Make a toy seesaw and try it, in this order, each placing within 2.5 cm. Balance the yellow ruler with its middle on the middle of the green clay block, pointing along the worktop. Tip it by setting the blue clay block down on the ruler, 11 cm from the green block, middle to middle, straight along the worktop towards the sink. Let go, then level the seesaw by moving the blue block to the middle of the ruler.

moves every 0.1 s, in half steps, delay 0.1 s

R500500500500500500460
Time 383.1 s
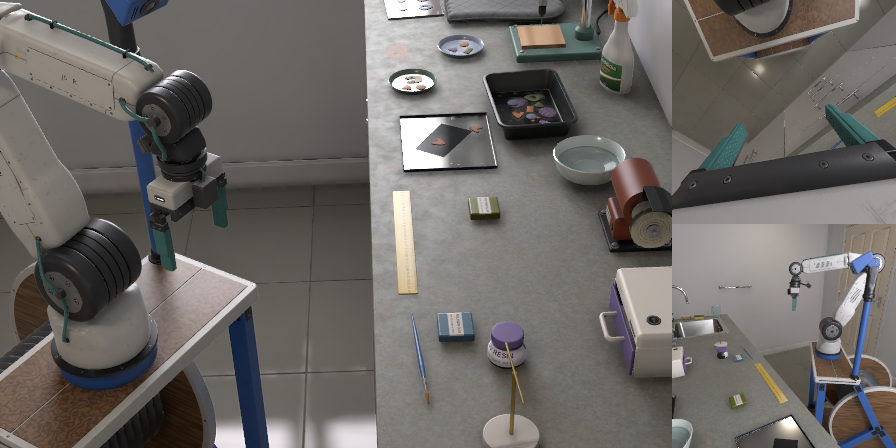C535 R434744582500600500555500583110

R505502504500502500460
R512506512500502500460
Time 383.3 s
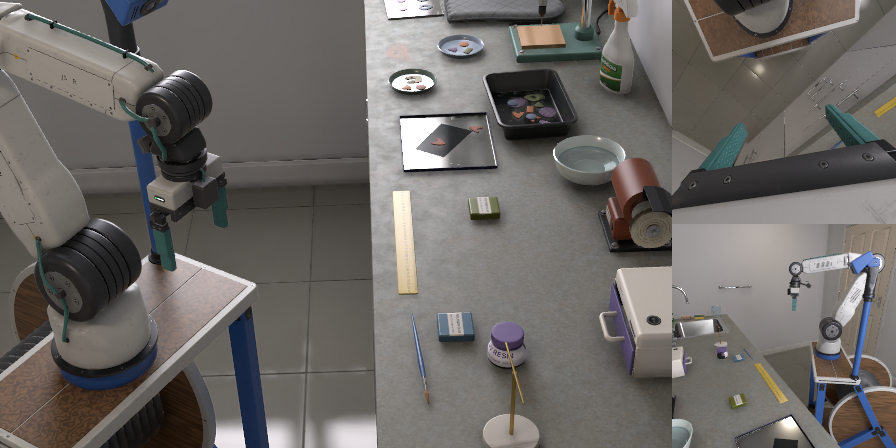C535 R434744582500600500555500583110

R525512526500504500500
R540518542500510500500
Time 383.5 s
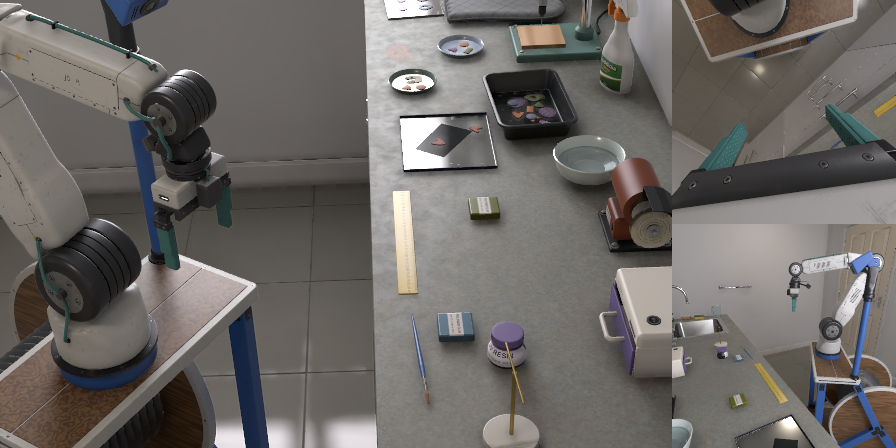C535 R436745584500600500556500583098

R552526554500516500471
R561530563501520498500
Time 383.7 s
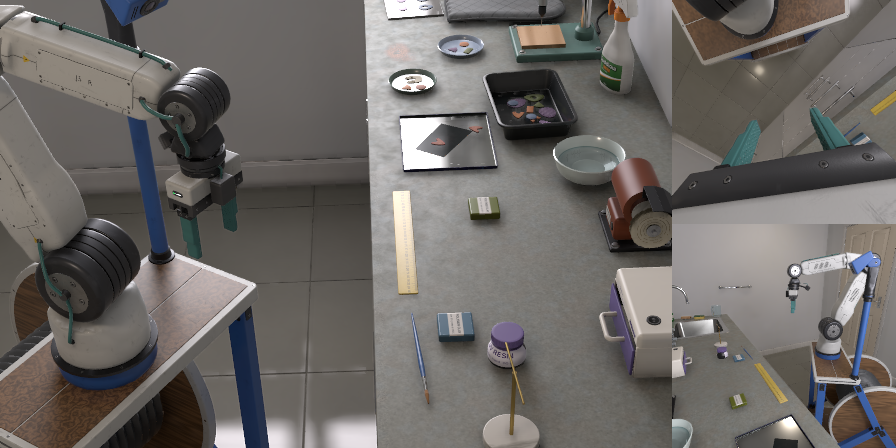C535 R441748589499600499560501580056

R566534566501524498500
R567534568503526499500
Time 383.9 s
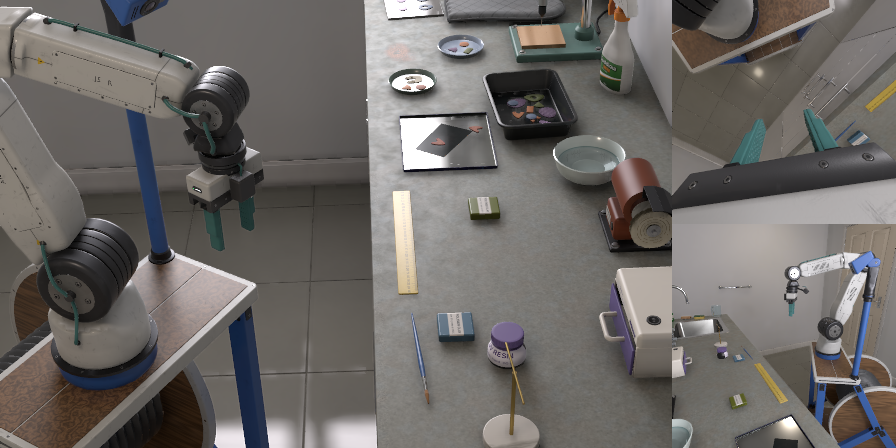C535 R448751596500600499566501575054

R569532569503528499500
R567532568501530498500
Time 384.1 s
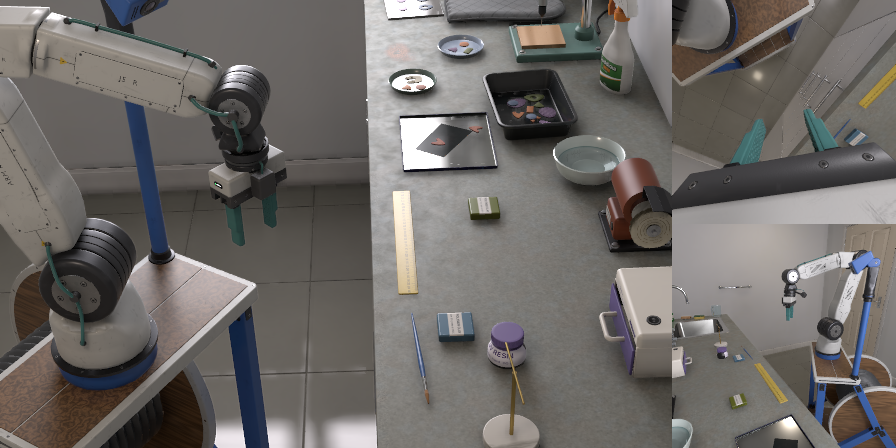C535 R456755604499600500574501568054

R567532568500530500500
R567532568502532501500
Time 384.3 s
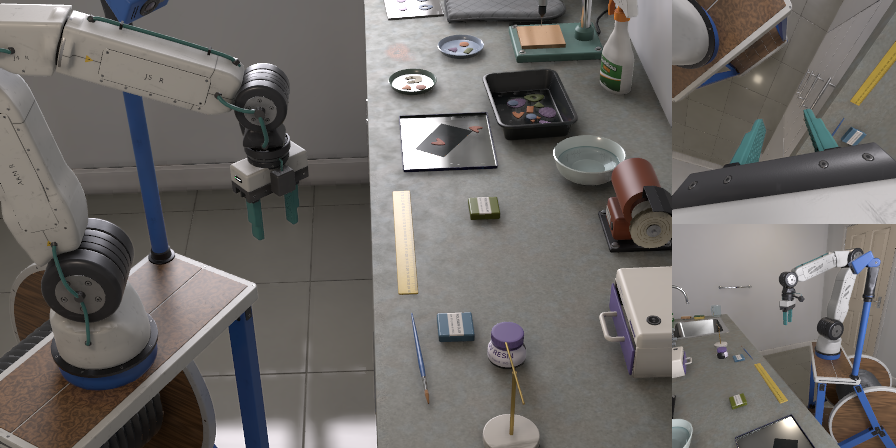C535 R465759613499600499583501556054

R569534569501532498500
R567534568501532498500
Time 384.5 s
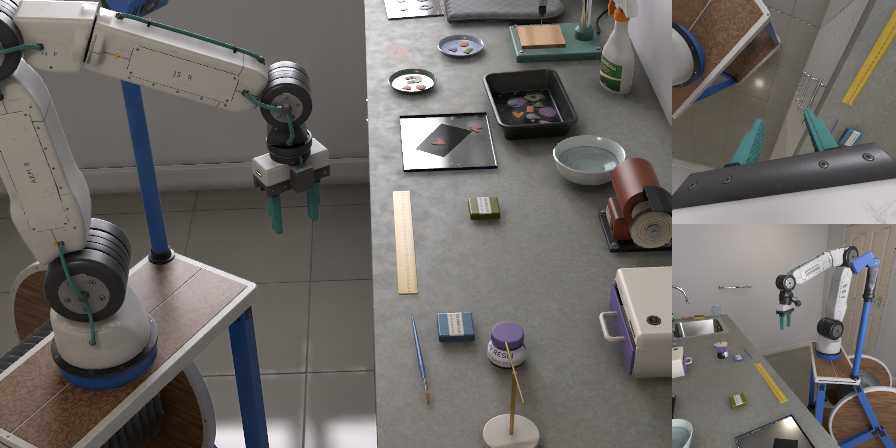C535 R470762618499600499587501548054

R567532568501532498500
R570532567501532498500
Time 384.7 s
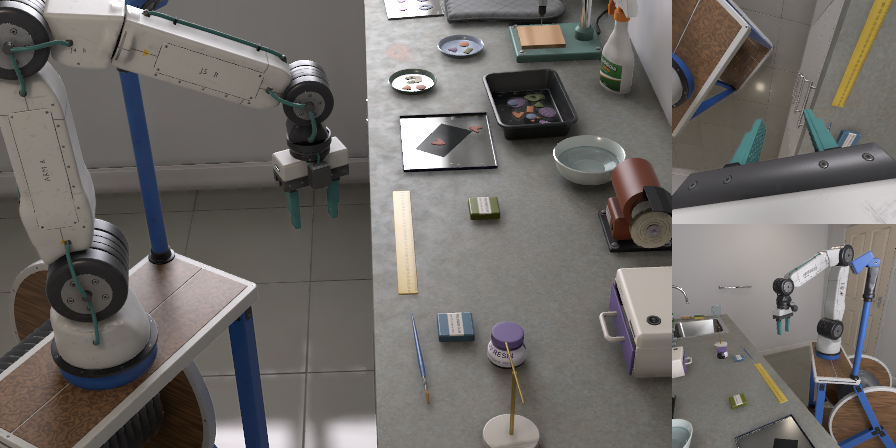C535 R480767628499600499594501535054

R570532567503530499500
R570532567503530499500
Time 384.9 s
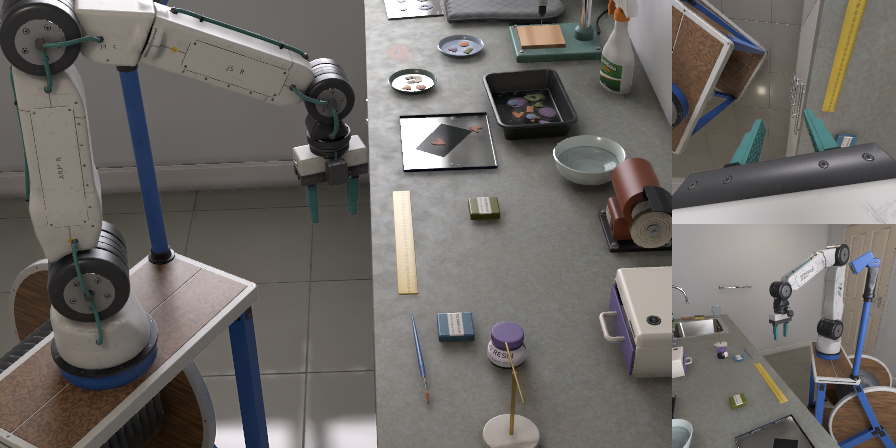C535 R487770635499600500597501524054

R567532568501528498500
R567534568500524500500
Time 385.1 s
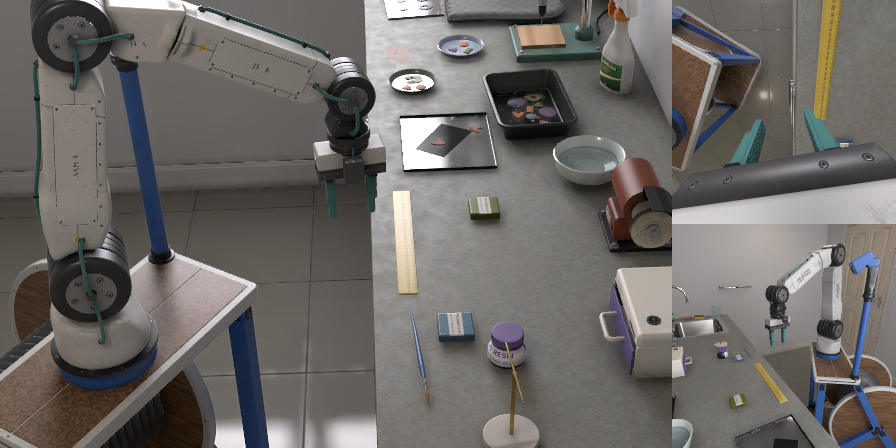C535 R495774643499600500599501513054

R566532566501520498500
R563530562501518498500
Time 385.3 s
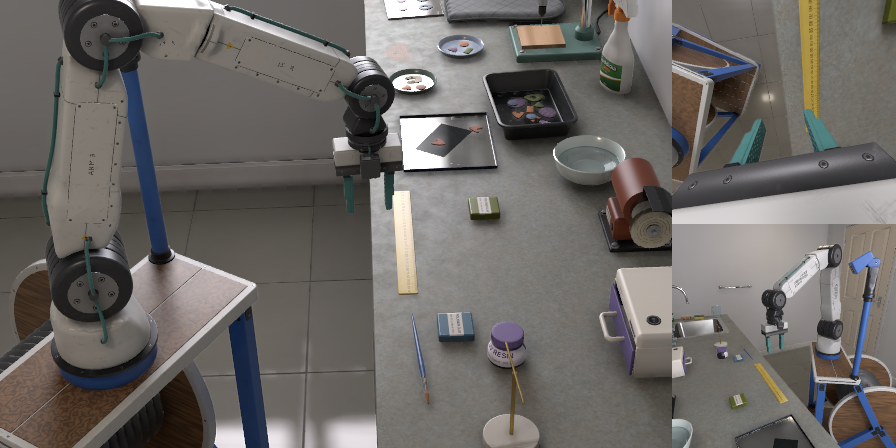C535 R501777648499600499600501507054

R551524551501514498500
R539520539
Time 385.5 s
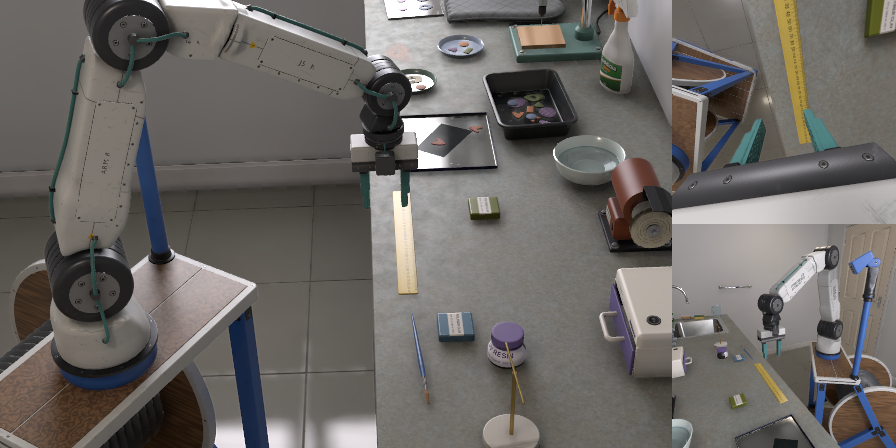C535 R508780656500600499600500499054

R523510522
R511504510
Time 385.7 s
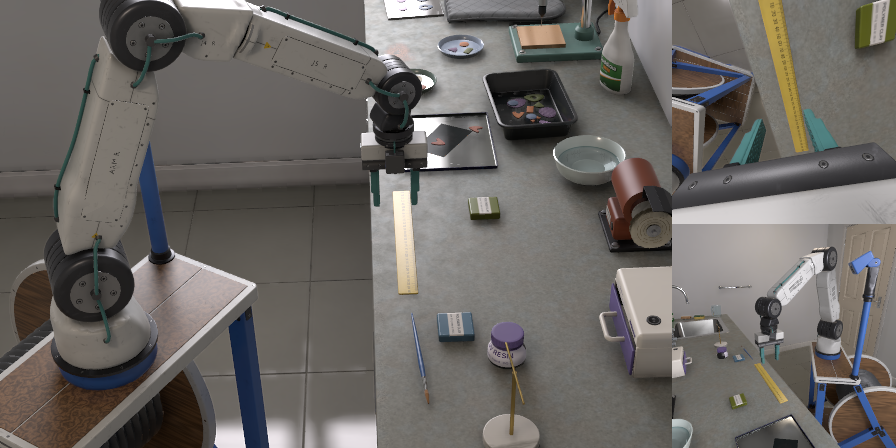C535 R511782658500600500600500499054

R503500504
hold
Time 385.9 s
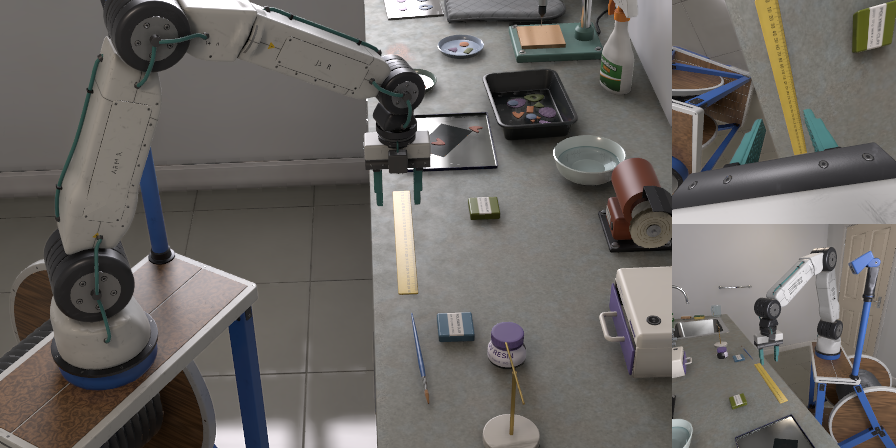C535 R512782659500600500600500499054

hold
R502508501
R505520503
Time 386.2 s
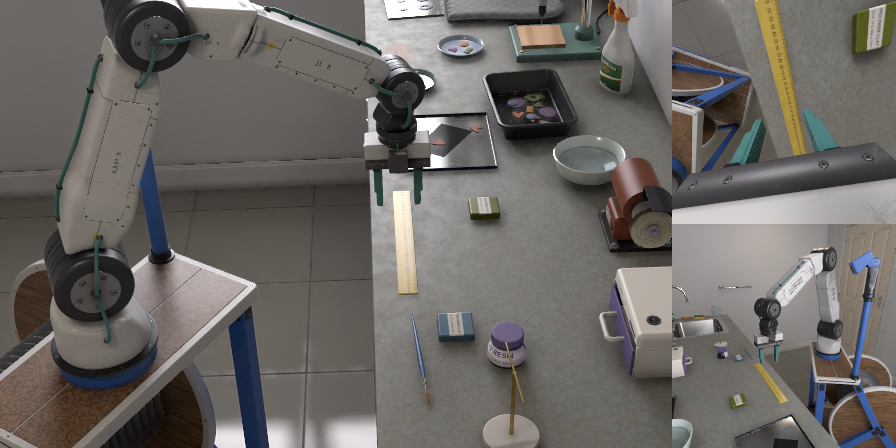C535 R512782659500600500600500499054

R509540504
R509556504
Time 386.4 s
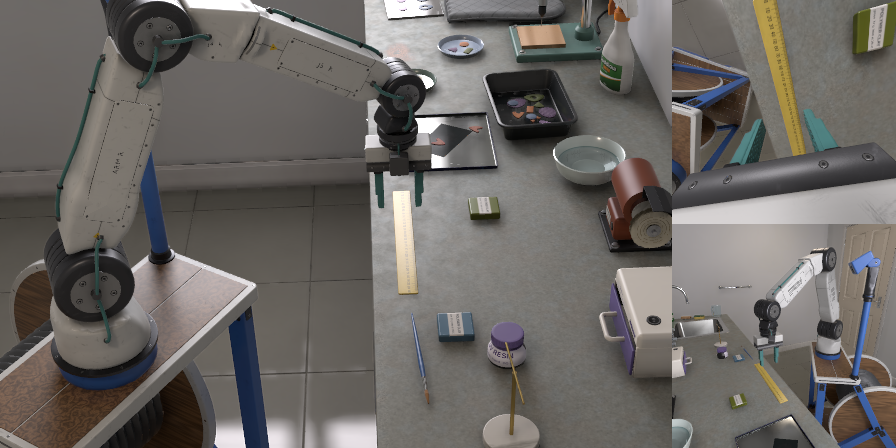C535 R512784659500600500600500499054

R507566504
R504566502
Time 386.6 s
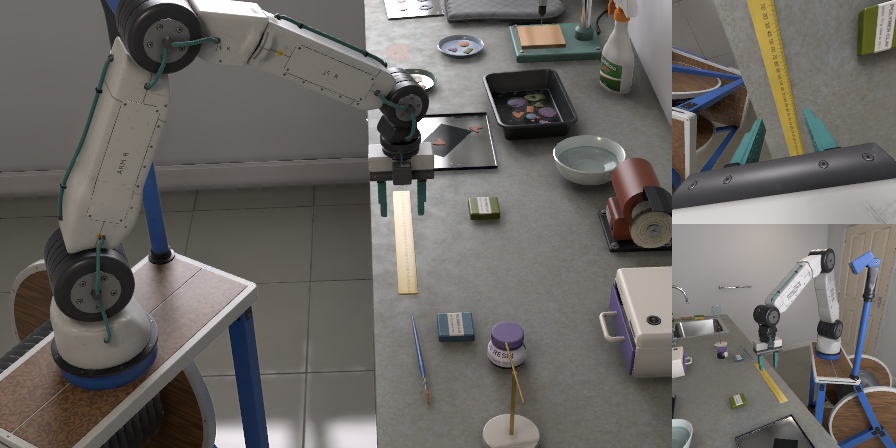C535 R514792660500600500600500499054

R502554501
R500538500
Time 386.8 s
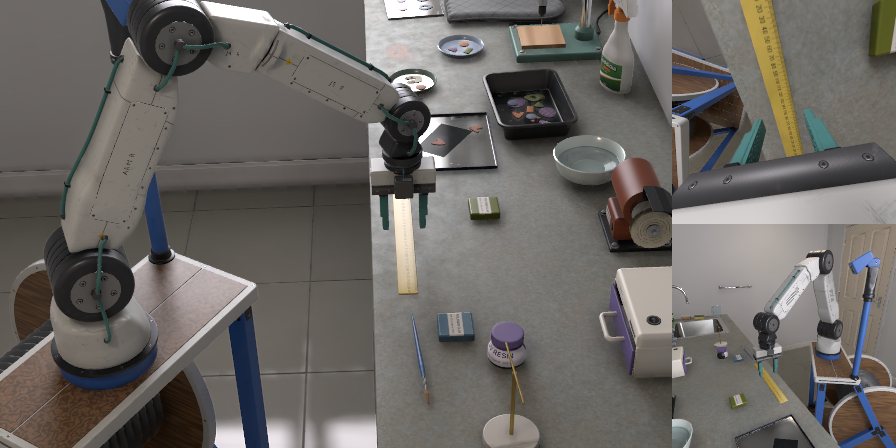C535 R514799660500600500600500499054

R500522500
R500514500
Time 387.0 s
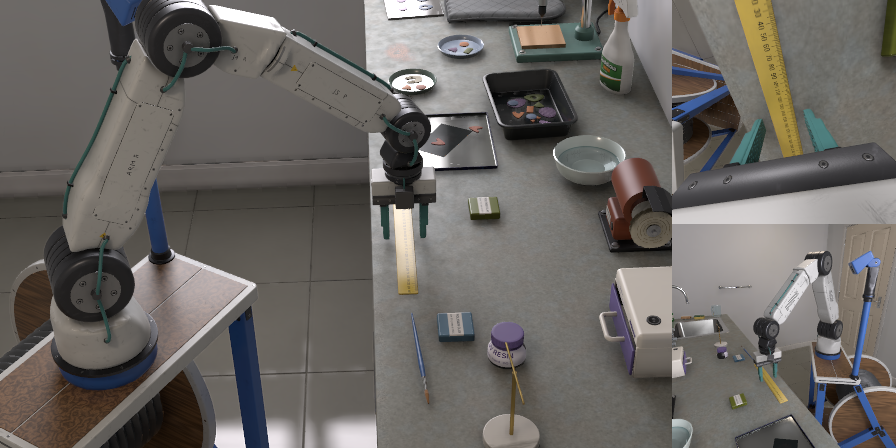C535 R514803660500600500600500499054

hold
hold
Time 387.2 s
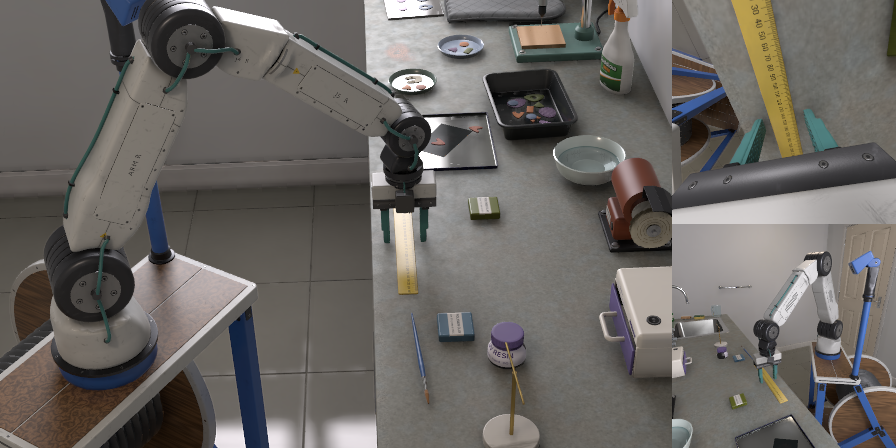C535 R514803660500600500600500499054

R498502499500500500476
hold
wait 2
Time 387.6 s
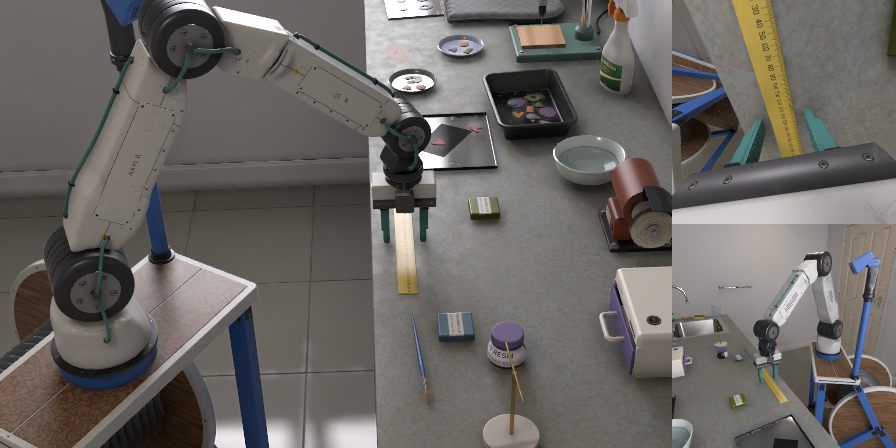C535 R514803660500600500600500499054

R500500500
hold
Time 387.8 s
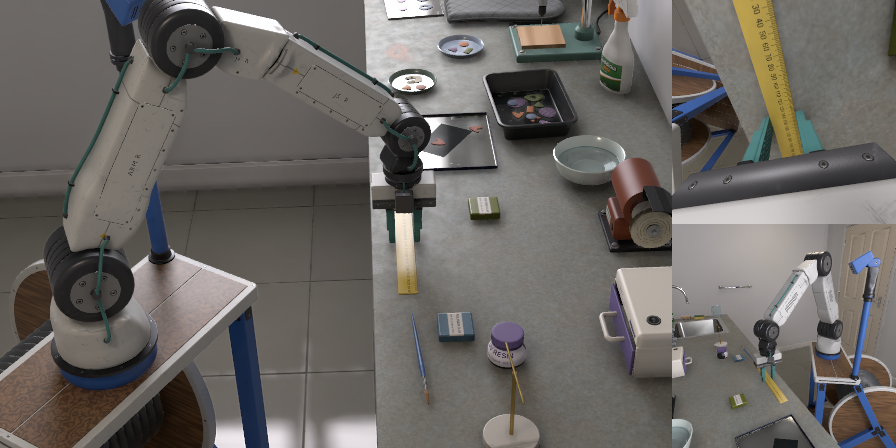C535 R514803660500600500600500499033

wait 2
R503492499
R509482500
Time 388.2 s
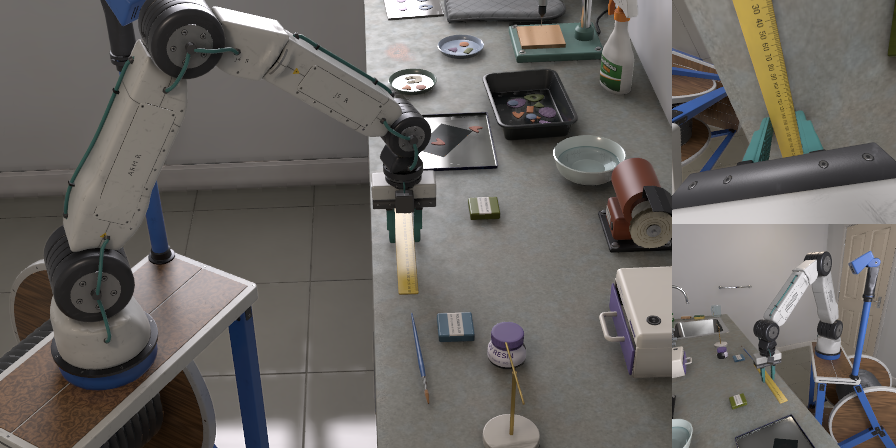C535 R514803660500600500600500499033

R519466502
R531454509
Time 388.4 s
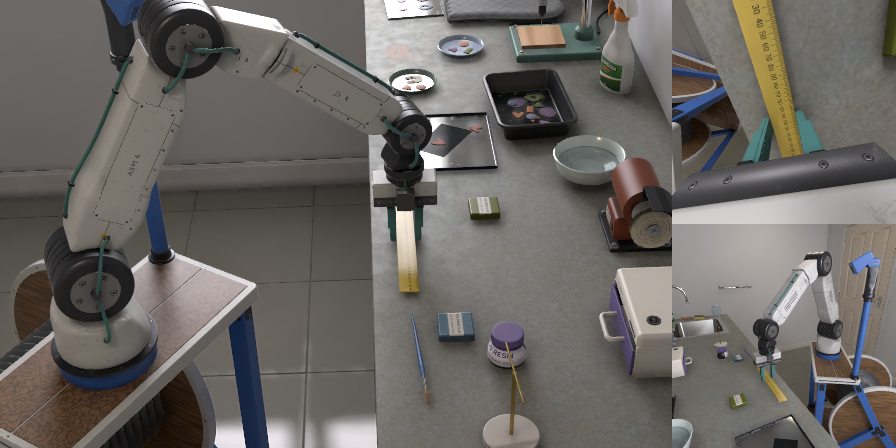C535 R515801660500600500600500499033

R548458521
R563470535
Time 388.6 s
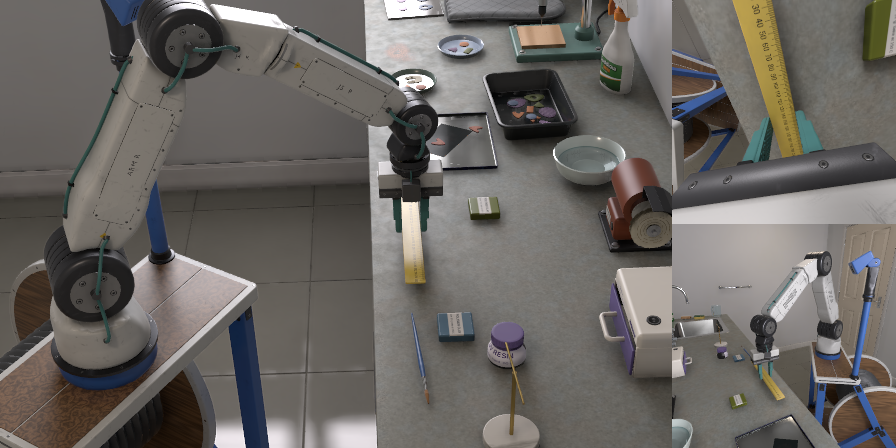C535 R519795661500600500600500499033

R571486546
R573498551
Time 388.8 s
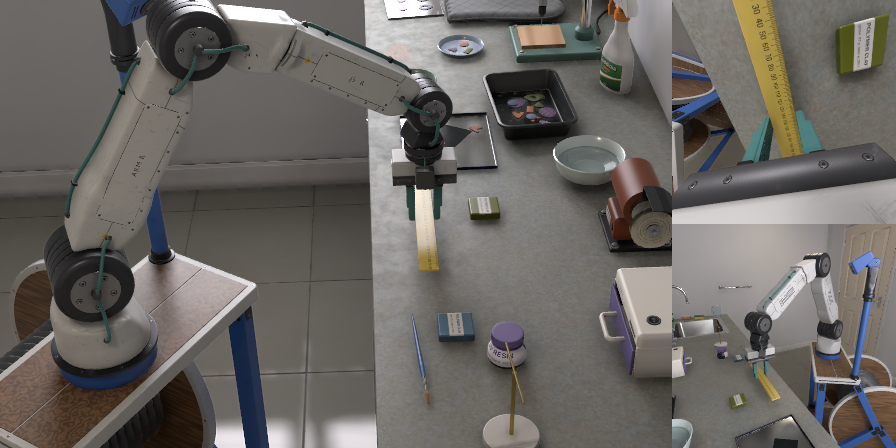C535 R525793664500600500600500499033

R572506553
R565506549
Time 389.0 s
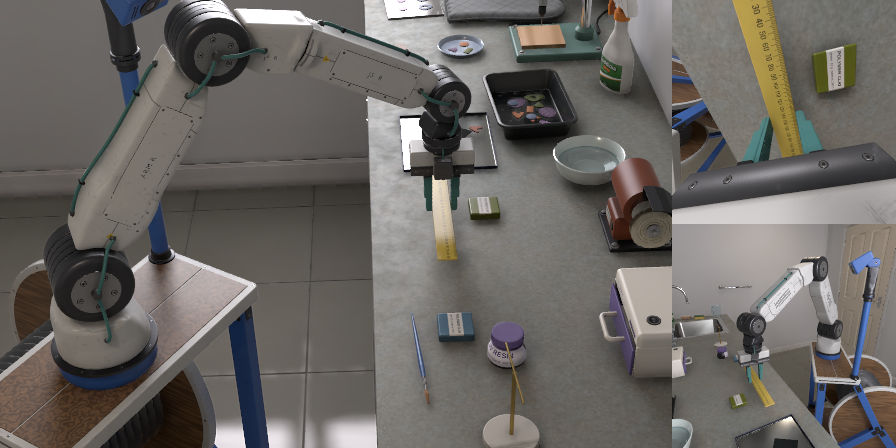C535 R533793670500600500600500499033

R552504539
R538502527
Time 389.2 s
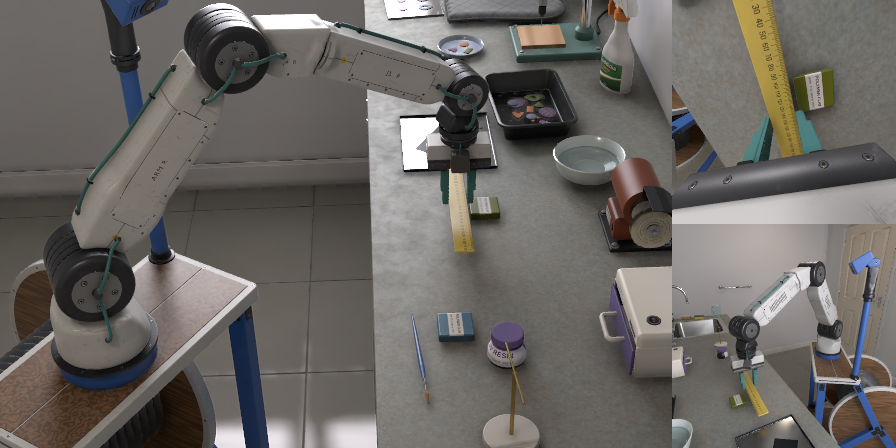C535 R541793675500600500600500499033

R524500519
R513500511
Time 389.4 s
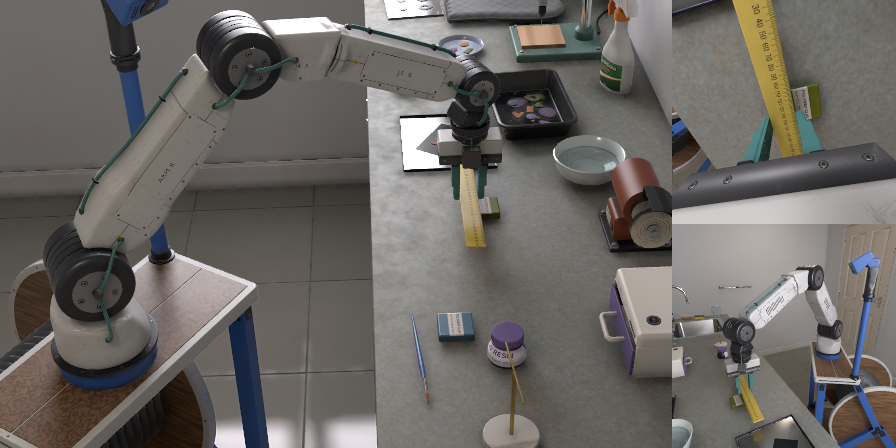C535 R545794678500600500600500499033

hold
hold
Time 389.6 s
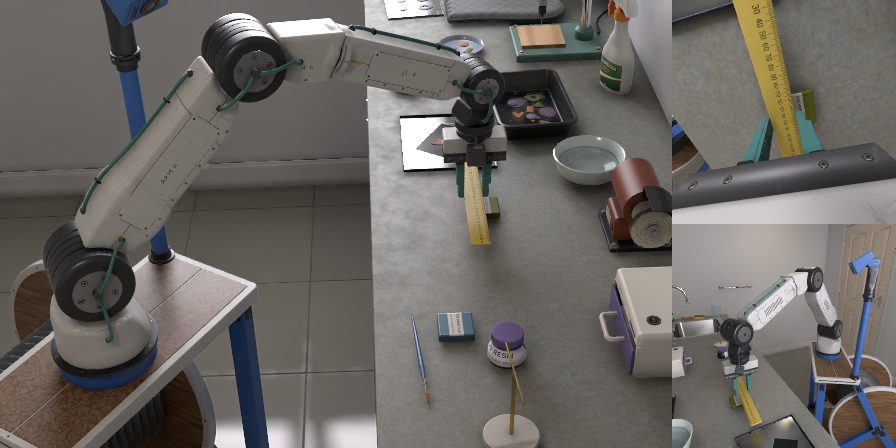C535 R547794680500600500600500499033

hold
R507504499
R516508499
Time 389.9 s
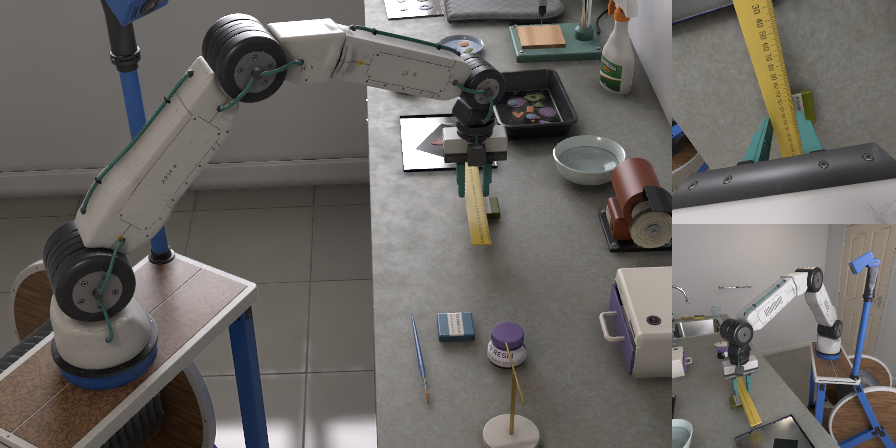C535 R547794680500600500600500499033

R522520500
R522524500
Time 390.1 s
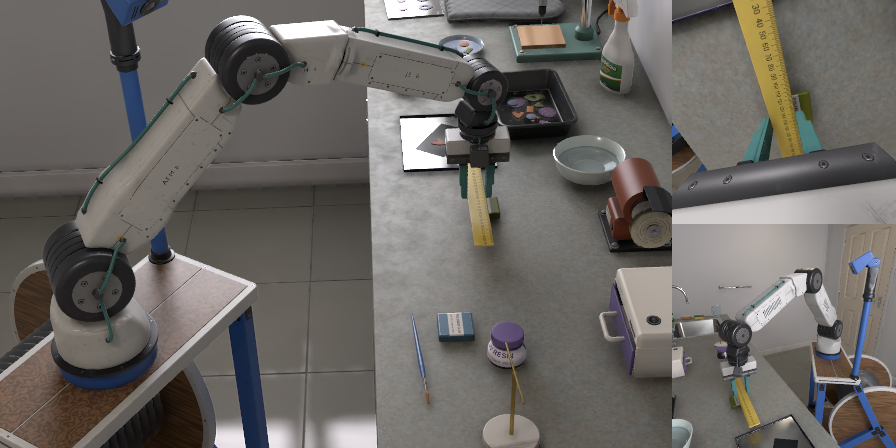C535 R549795680500600500600500499033

R515524501
R504512500
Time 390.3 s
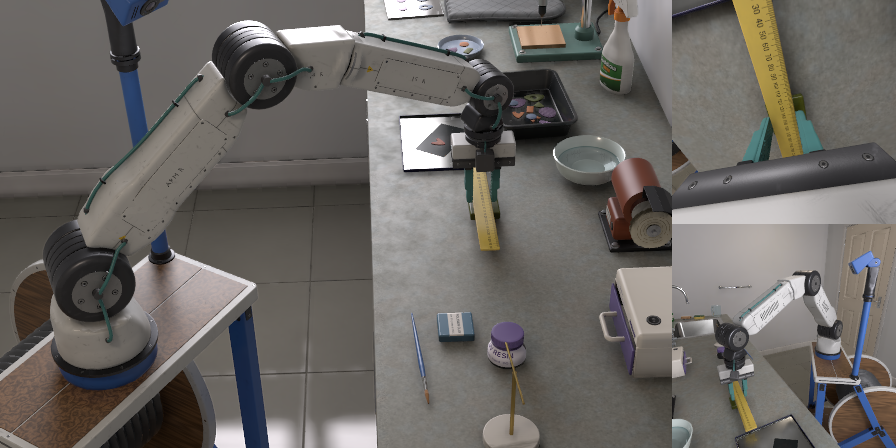C535 R552798680500600500600500499033

R500506500
hold
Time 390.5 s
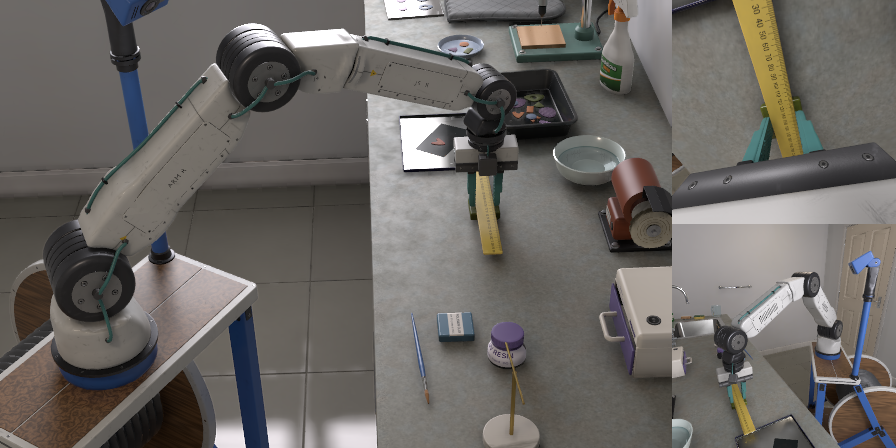C535 R552799680500600500600500499033

hold
R500500500500500500511
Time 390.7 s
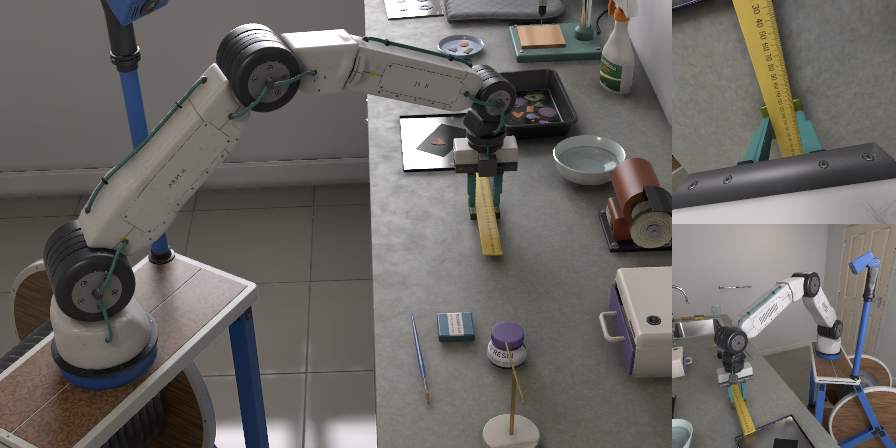C535 R552800680500600500600500499033

R500498500
hold
hold
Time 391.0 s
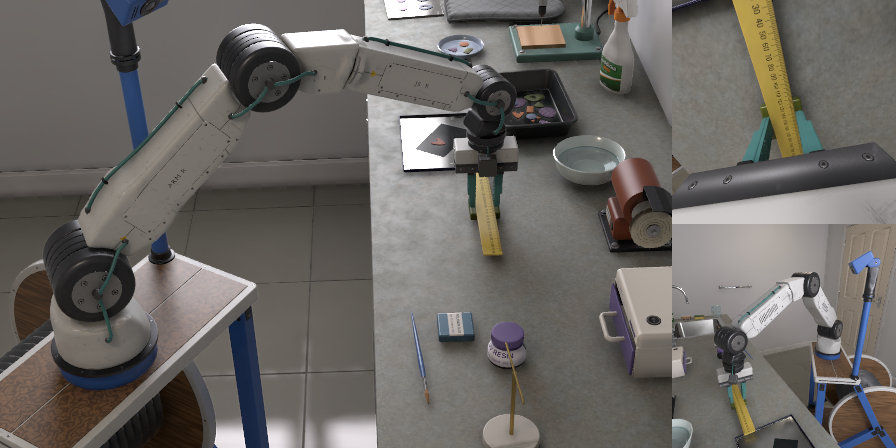C535 R552799680500600500600500499044

hold
hold
R500488500
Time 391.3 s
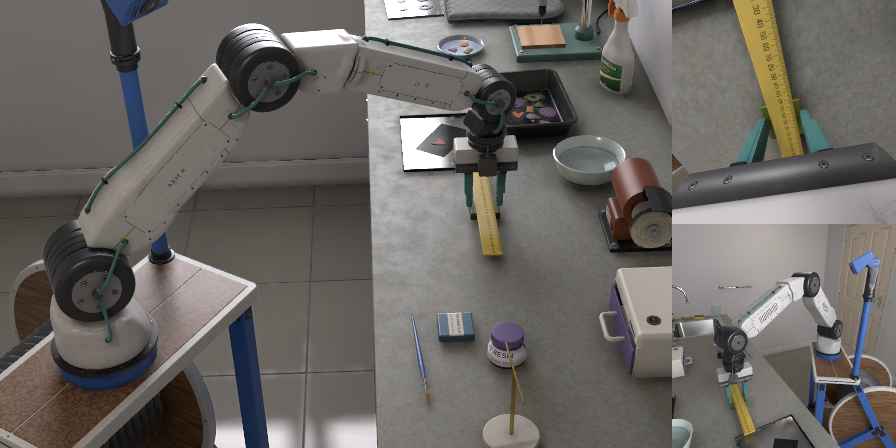C535 R552799680500600500600500499044

R499474497
R495456482
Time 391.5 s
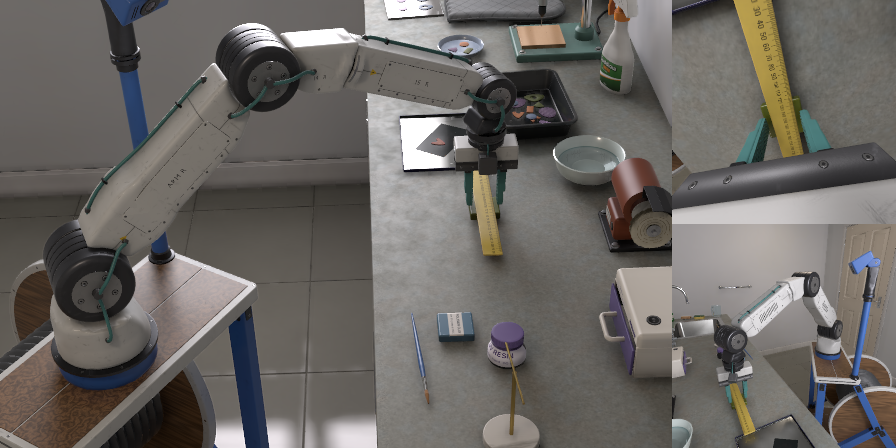C535 R552798680500600500600500499044

R492448463500500500532
R486460433
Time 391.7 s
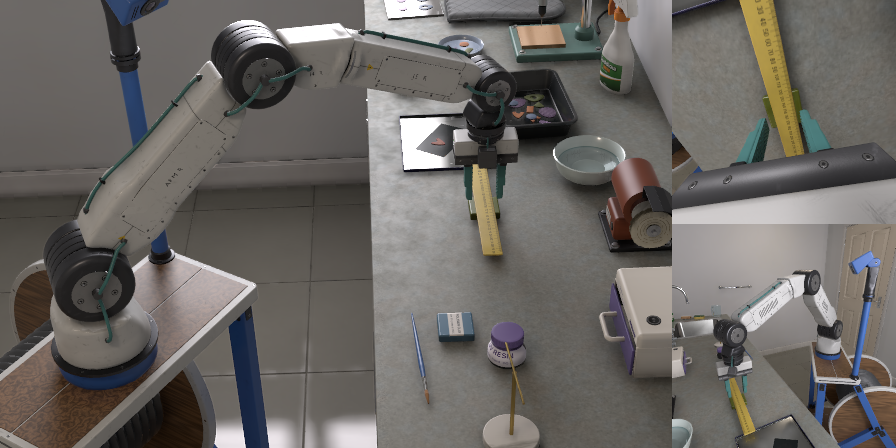C535 R551792677500600500600500499044

R479486410500502500500
R476498399
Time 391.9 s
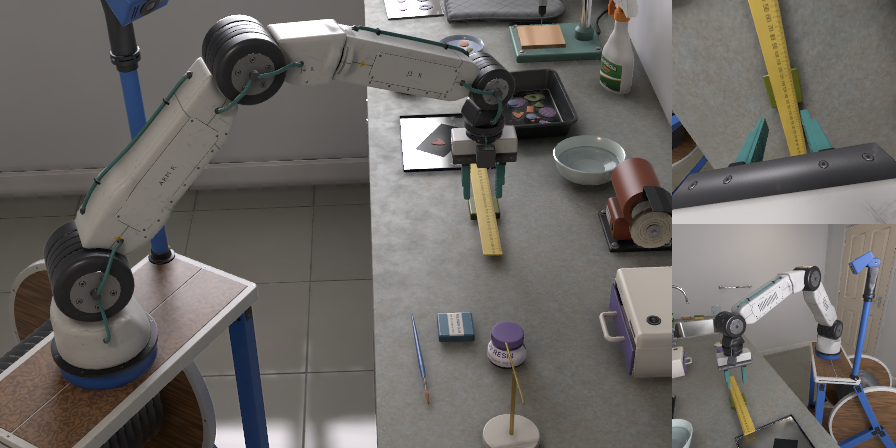C535 R549789666500600500600500498076

R476502399
R476504399
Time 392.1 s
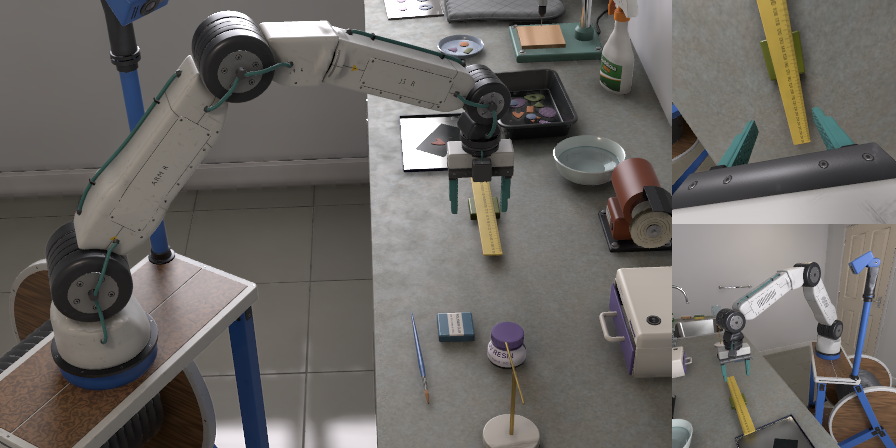C535 R546789657500600500600500498076

R478504400499502502500
R478502400
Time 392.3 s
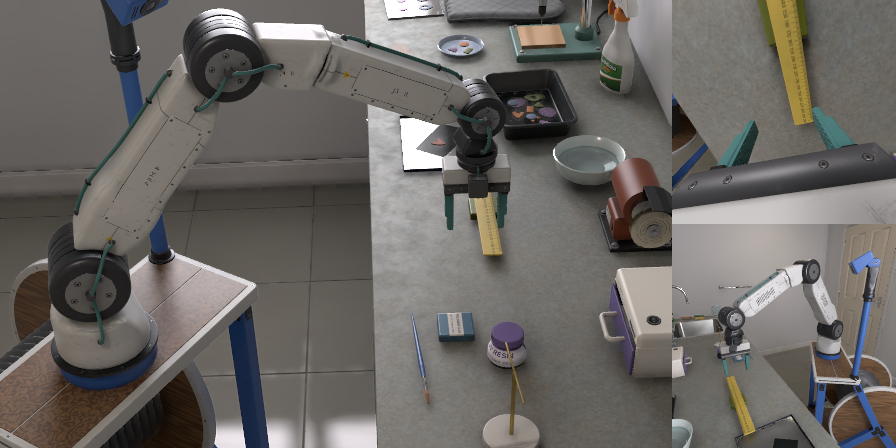C535 R543790644500600500600500498076

R477502397
R476502399
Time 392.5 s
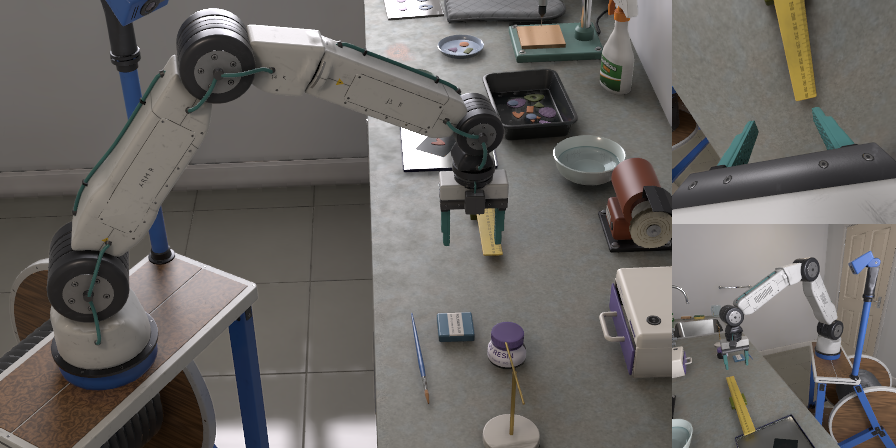C535 R541790635500600500600500497076

R478504400
R478504400500502500500
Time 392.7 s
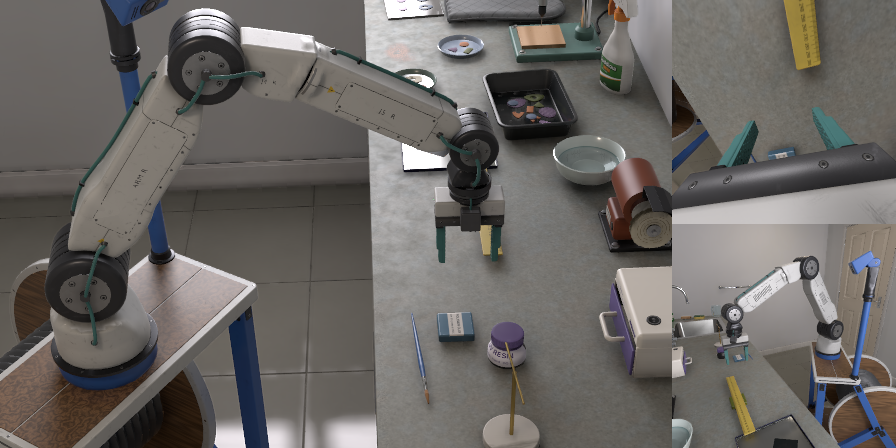C535 R538791621500600500600500497076

R478502400
R479502405
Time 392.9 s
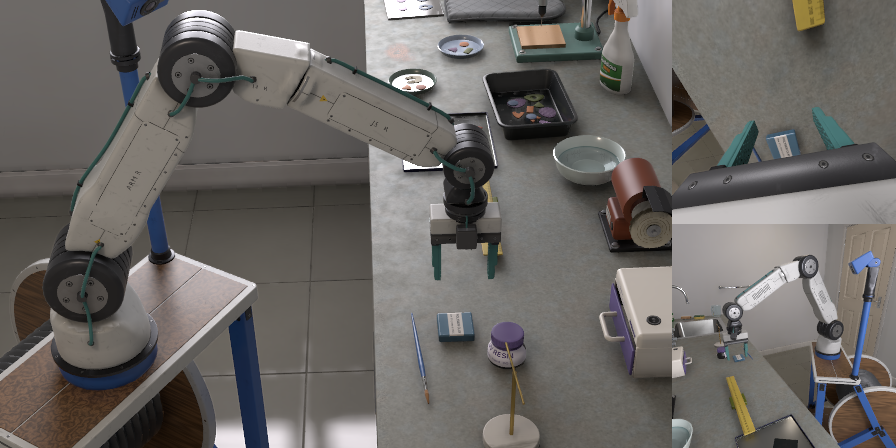C535 R535791613500600501600500496076

R481502415
R484502437
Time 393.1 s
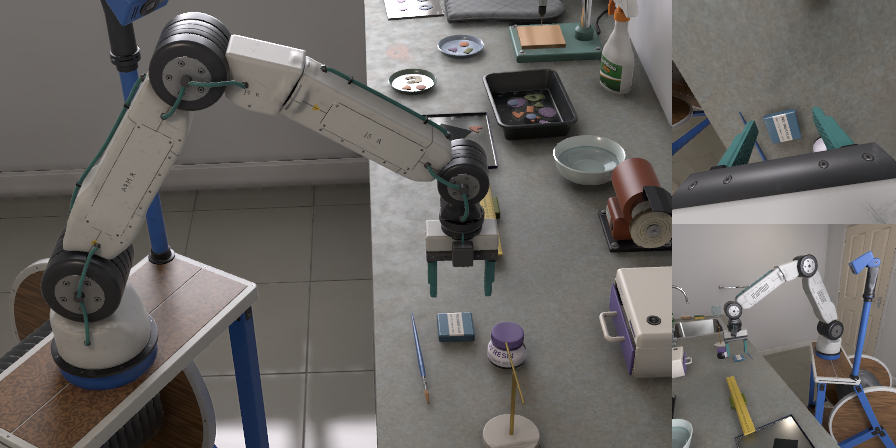C535 R533791601500600501600500497076

R490502457
R495502478
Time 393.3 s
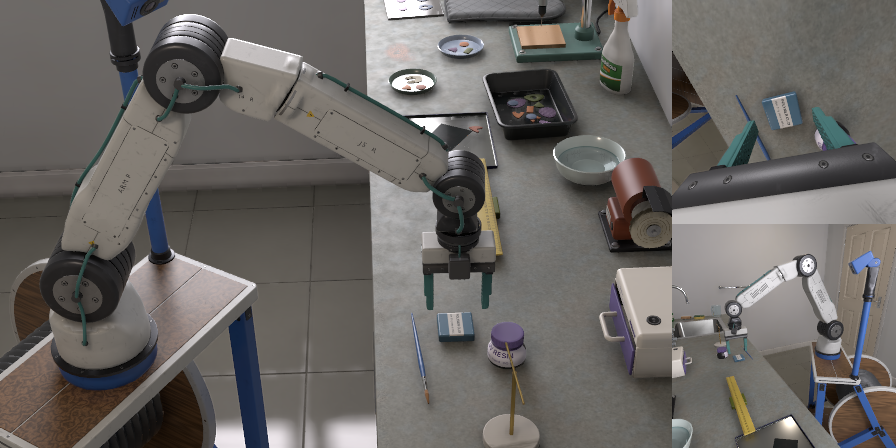C535 R531791596500600501600500497076

R498500490
hold
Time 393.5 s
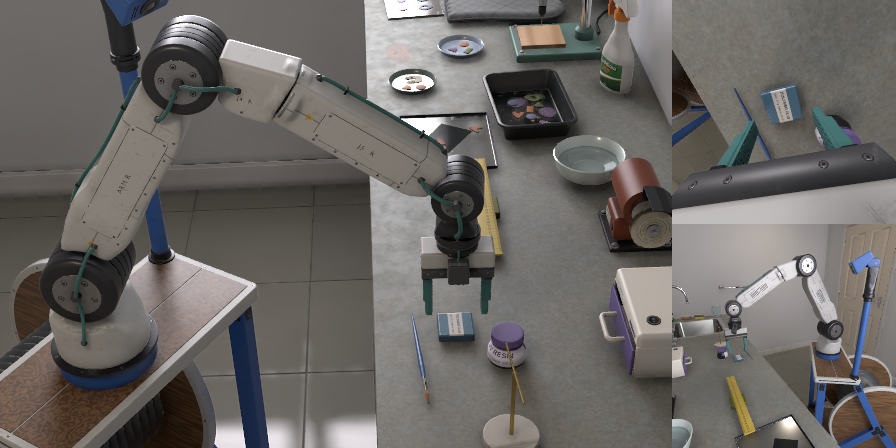C535 R531791595500600501600500496076

hold
hold
R498506504
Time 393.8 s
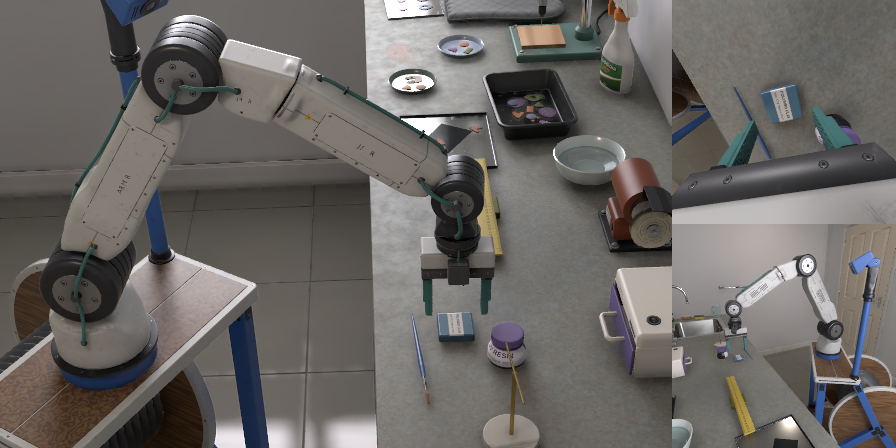C535 R531791594500600500600500496076

R499514506
R500528509500498500500
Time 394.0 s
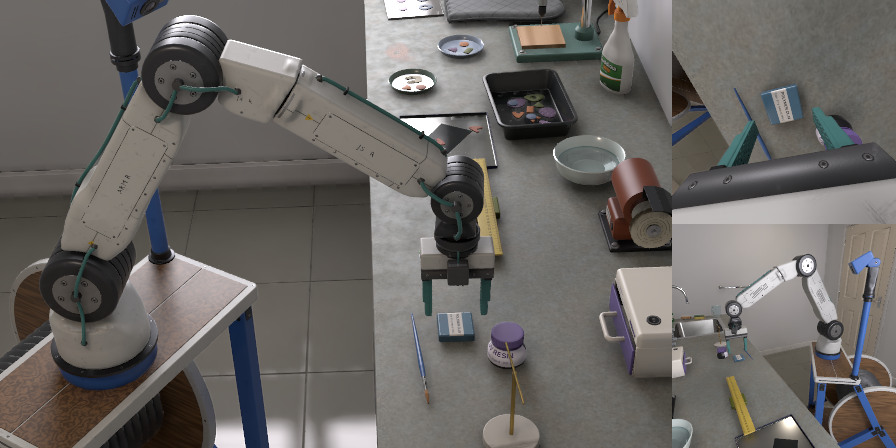C535 R531793595500600500600500496076

R500538509500496500500
R499538506
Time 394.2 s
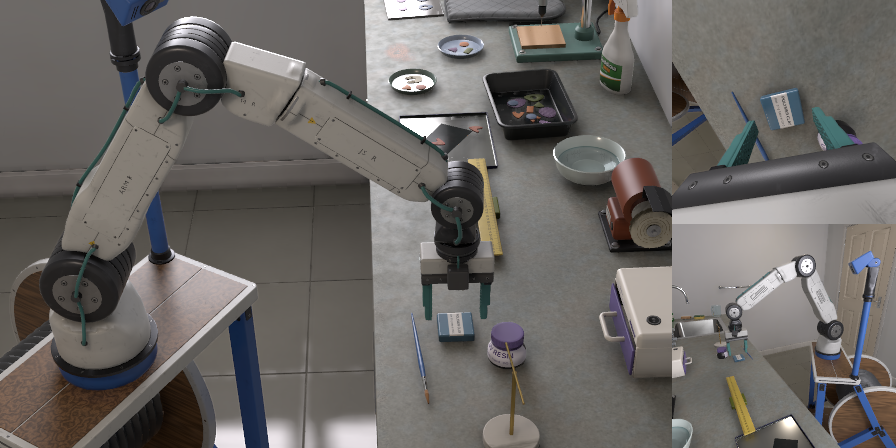C535 R531796596500600500600500498076

R500530504
R499522502
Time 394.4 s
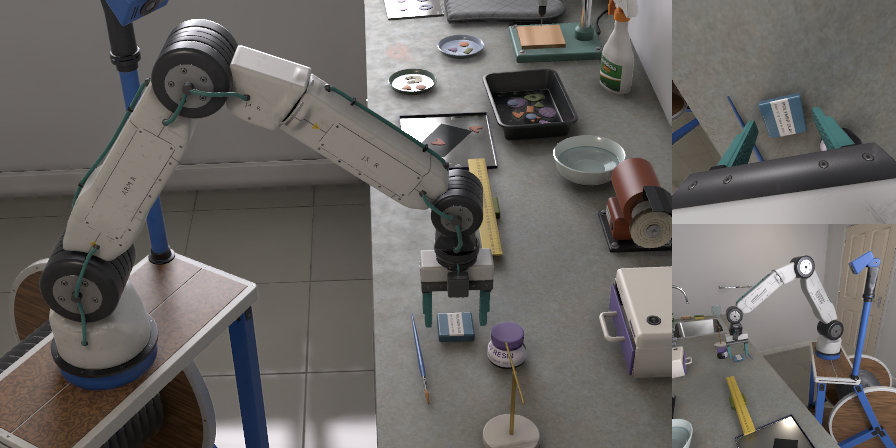C535 R531801596500600500600500498076

R500512500
hold
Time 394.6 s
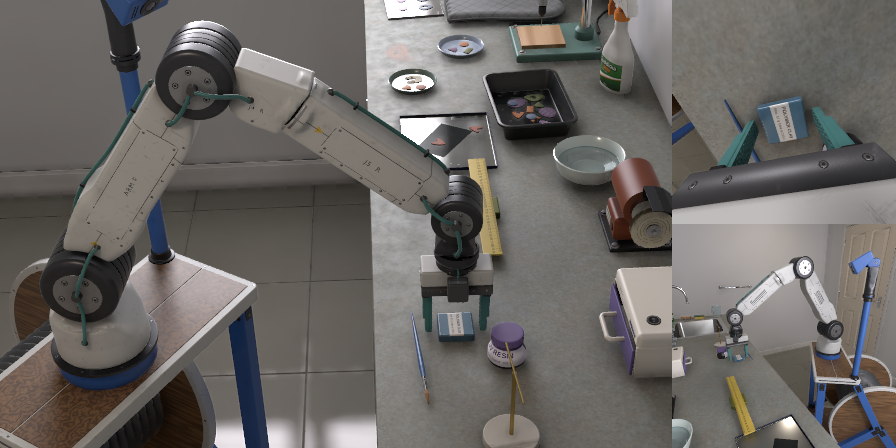C535 R531802596500600500600500498076

R500502500
R498500499500500500478
